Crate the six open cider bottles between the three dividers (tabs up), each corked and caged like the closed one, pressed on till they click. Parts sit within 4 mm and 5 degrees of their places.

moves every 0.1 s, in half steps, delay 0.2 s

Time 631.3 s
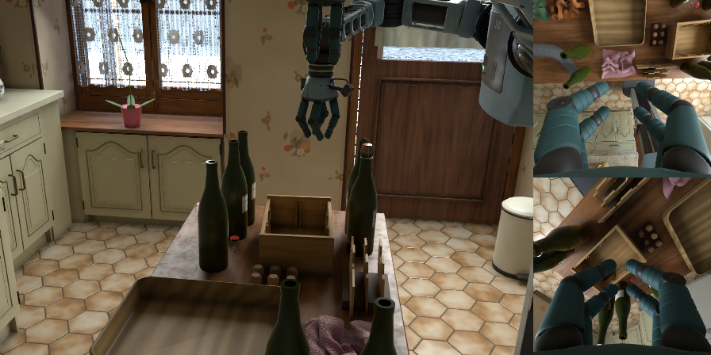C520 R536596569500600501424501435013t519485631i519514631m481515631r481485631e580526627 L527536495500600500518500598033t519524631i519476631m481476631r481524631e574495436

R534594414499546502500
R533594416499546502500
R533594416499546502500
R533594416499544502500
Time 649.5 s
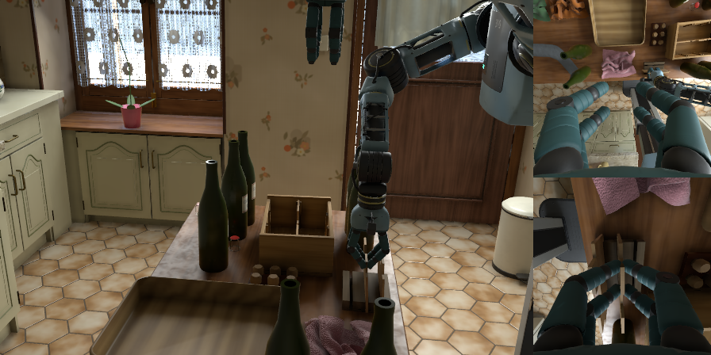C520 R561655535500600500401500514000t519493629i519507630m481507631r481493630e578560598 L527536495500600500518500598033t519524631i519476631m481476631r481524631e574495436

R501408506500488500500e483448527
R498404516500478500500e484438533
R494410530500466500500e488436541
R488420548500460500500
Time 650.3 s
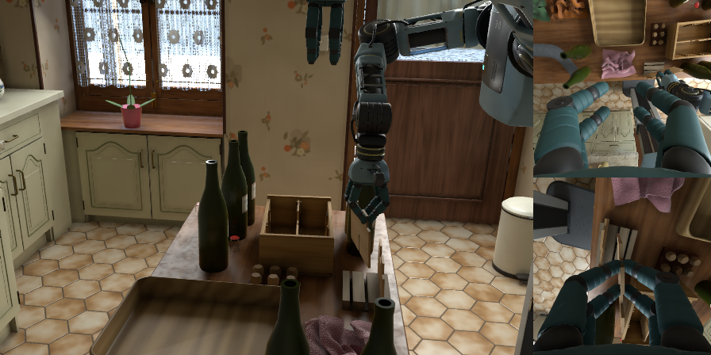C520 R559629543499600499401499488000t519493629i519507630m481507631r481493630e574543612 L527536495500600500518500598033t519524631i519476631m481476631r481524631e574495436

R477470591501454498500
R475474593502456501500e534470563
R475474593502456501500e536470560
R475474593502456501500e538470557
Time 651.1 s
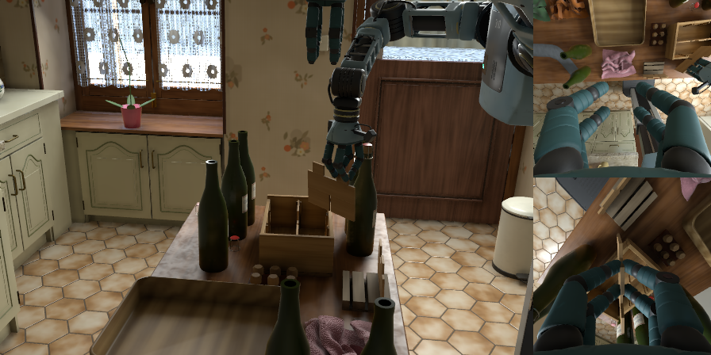C520 R550617575500600499422499437000t519493629i519507630m481507631r481493630e586531635 L527536495500600500518500598033t519524631i519476631m481476631r481524631e574495436

R475484593502456501500
R477494594502456501500
R475504593502456501500
R477522587502456501500
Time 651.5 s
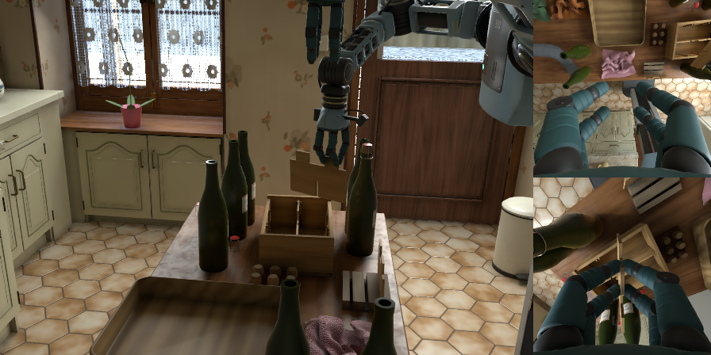C520 R545613592500600499443499418000t519493629i519507630m481507631r481493630e594529643 L527536495500600500518500598033t519524631i519476631m481476631r481524631e574495436

R479538578502456501500e507512507
R484556560502458501500
R490566542502460501500
R497562522502466501500
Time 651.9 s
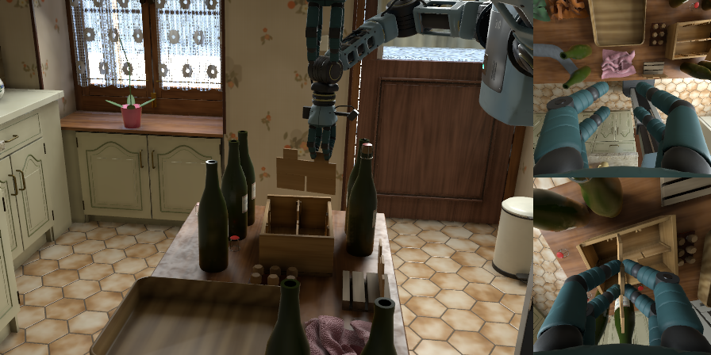C520 R540617608500600499468499405000t519493629i519507630m481507631r481493630e598530647 L527536495500600500518500598033t519524631i519476631m481476631r481524631e574495436

R500550510502474501500
R502528501
hold
hold
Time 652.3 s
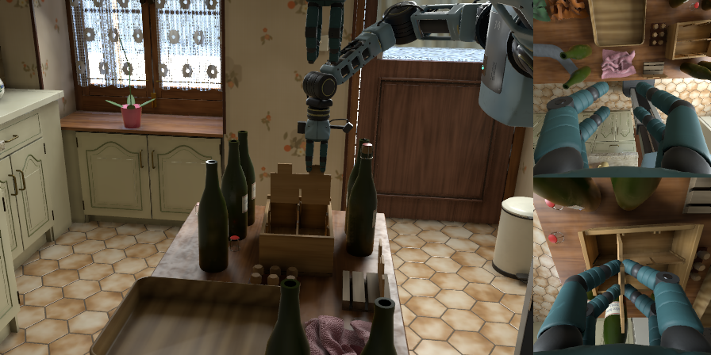C520 R538628614500600500489500401000t519493629i519507630m481507631r481493630e597535646 L527536495500600500518500598033t519524631i519476631m481476631r481524631e574496436

R503498500500500500500
hold
hold
R500502500494500501500t500531477i500455450m500454449
R499508502489498505500
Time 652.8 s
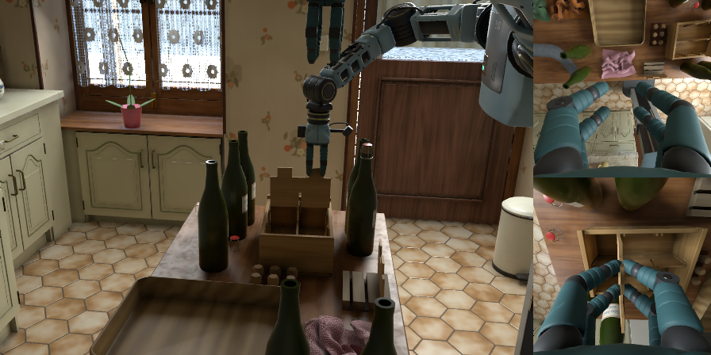C520 R538629614500600500491500400000t519493629i519507630m481507631r481493630e597536646 L527536495500600500518500598033t519524631i519476631m481476631r481524631e574496436

R499514502489498505500
R499520502489498505500
R502528501
R502528501
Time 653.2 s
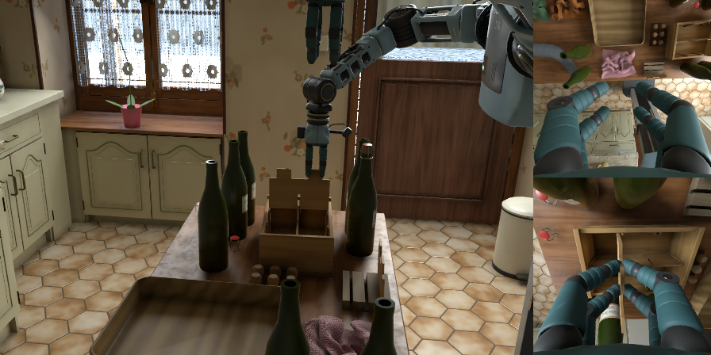C520 R538631614499600495492495400000t519493629i519507630m481507631r481493630e598537646 L527536495500600500518500598033t519524631i519476631m481476631r481524631e574496436

R503520500
hold
R501502498
hold
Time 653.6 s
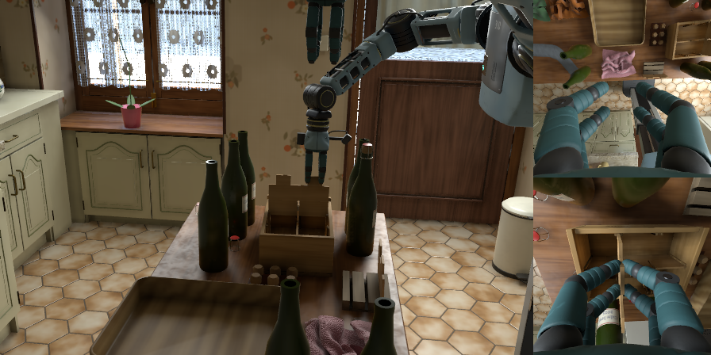C520 R538635614498600492493492401000t519493629i519507630m481507631r481493630e598540646 L527536495500600500518500598033t519524631i519476631m481476631r481524631e574496436

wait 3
R501498498
hold
hold
R501514498
R501530498t500530478m500454448r500546450
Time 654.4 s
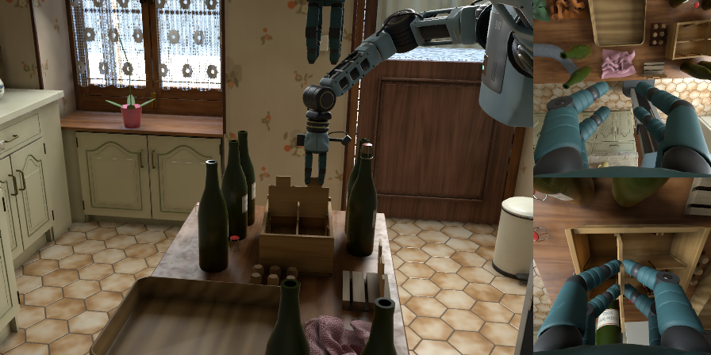C520 R538636614498600492493492401000t519493629i519507630m481507631r481493630e597540646 L527536495500600500518500598033t519524631i519476631m481476631r481524631e574496436

R501538498500500503500
R501532498
R501524498e487510488
R501518498
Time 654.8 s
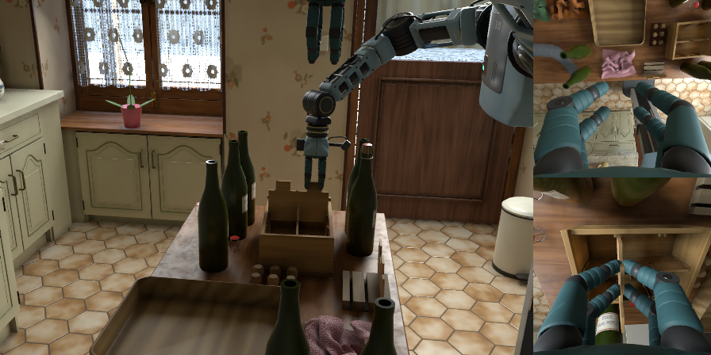C520 R538640614498600492493492401000t519493629i519507630m481507631r481493630e596542645 L527536495500600500518500598033t519524631i519476631m481476631r481524631e574496436

hold
hold
hold
hold
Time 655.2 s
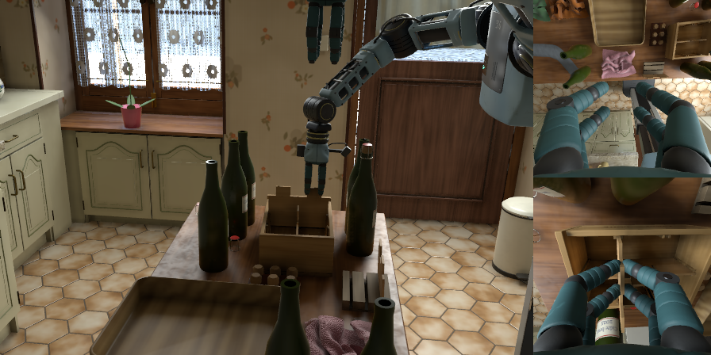C520 R538643613497600493492492401000t519493629i519507630m481506631r481493630e595543643 L528536495500600500518500598033t519524631i519476631m481476631r481524631e574496436

R503504500
R504502501
R503502500
R500502497
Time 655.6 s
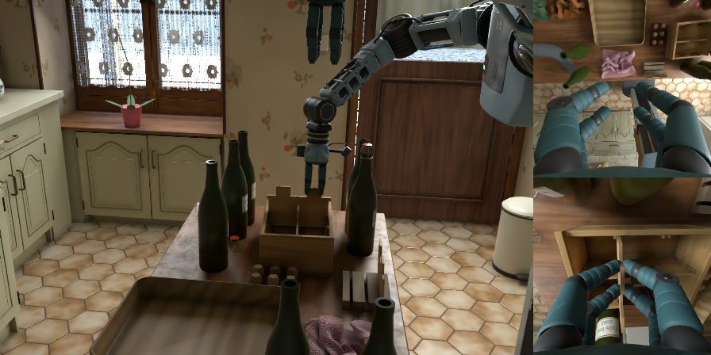C520 R538643613497600493492492401000t519493629i519506630m481506630r481493630e595543643 L528536495500600500518500598033t519524631i519476631m481476631r481524631e574496436

R497502498
R496502502
R498502503
R502502504
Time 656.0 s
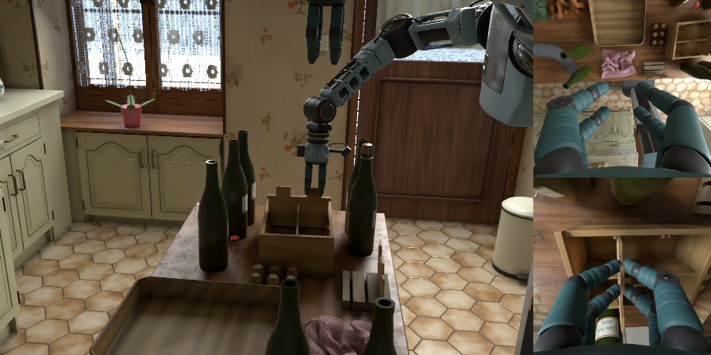C520 R538643613497600493492492401000t519493629i519507630m481506630r481493630e595543643 L528536495500600500518500598033t519524631i519476631m481476631r481524631e574496436

R503502502
R504502498
R501504498
hold
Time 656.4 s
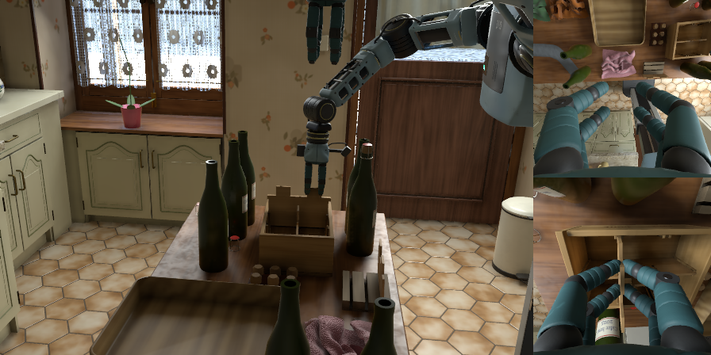C520 R538643614497600493493492401000t519493629i519507630m481507631r481493630e596543643 L527536495500600500518500598033t519524631i519476631m481476631r481524631e574496436

R500504500
hold
Rt500530480
hold
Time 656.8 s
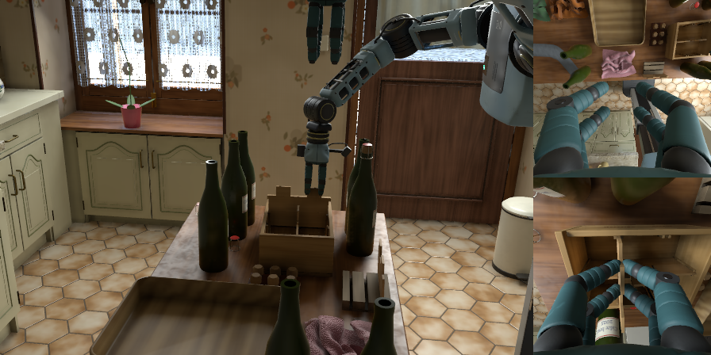C520 R538643613497600493493492401000t519493629i519506630m481506630r481493630e595543643 L528536495500600500518500598033t519524631i519476631m481476631r481524631e574496436

hold
R503504500
R506502499
R504502498
R498500496
R496500499
R494502501
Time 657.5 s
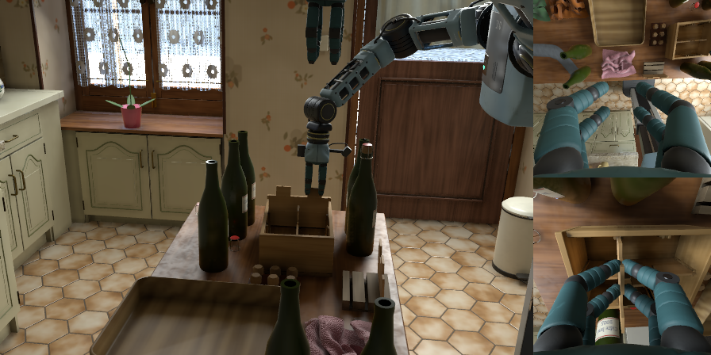C520 R538643613497600493492492401000t519493629i519506630m481506630r481493630e596543644 L527536495500600500518500598033t519524631i519476631m481476631r481524631e574496436

R498502503
R501502506
R503502502
R506502499
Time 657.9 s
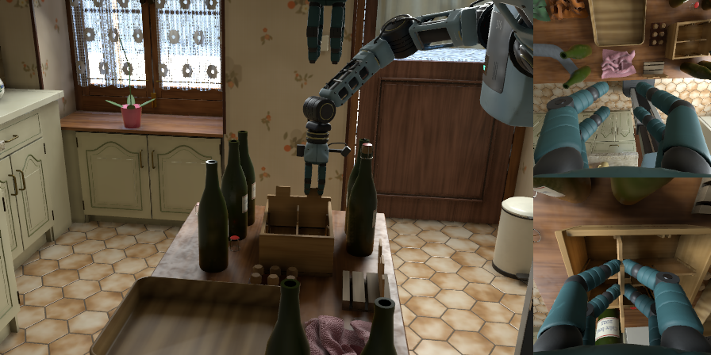C520 R538643613497600493492492401000t519493629i519506630m481506630r481493630e595543643 L528536495500600500518500598033t519524631i519476631m481476631r481524631e574496436

R504502498
R501500498
R500500497
hold
